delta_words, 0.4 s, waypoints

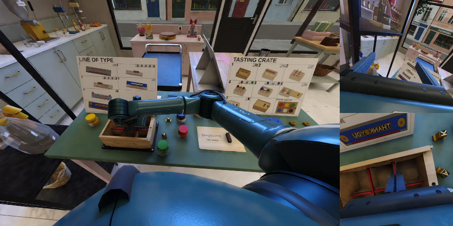R -151 438 332, 3 92 39, 100 0 -7, 3. L -448 -17 53, -42 7 91, 90 -8 42, 110. Base. Head -19 46. Camera 476, 0 72 70, 100 0 0

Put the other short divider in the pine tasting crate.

R up 20 away 1 open 15 L right 0 B500500500
